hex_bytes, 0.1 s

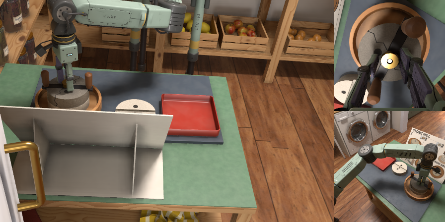R -238 766 1035, 0 100 0, -48 0 88, 42. Camera 886, 6 64 77, 100 -10 0

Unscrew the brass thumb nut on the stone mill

7FE8027FC803801AB7A6A
